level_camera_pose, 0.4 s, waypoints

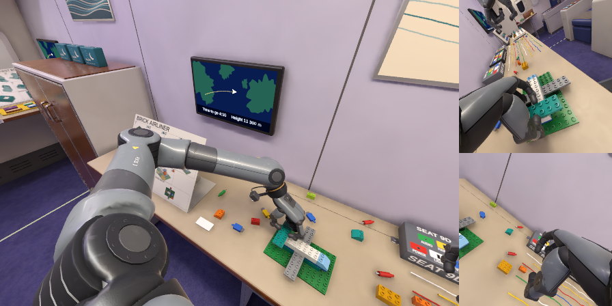R 430 412 144, 0 100 0, 57 0 82, 25, tips 17 18 107, 27 75 109, 6 44 75, -13 40 66. L 179 556 348, -8 99 -11, -86 -1 51, 13, tips 18 -26 108, 26 -66 110, 6 -44 67, -13 -41 60. Base. Head 45 35. Camera 1394, 0 57 82, 100 0 0
R607603286500600500557500582025t500500500i500500500m500500500r500500500 L545639337492599489414499551013t500500500i500500500m500500500r500500500 B500500500 E500500

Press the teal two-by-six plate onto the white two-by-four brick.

R607603286500600500557500582026 L544640337492599489414498551000t500497499i499506499r500499499
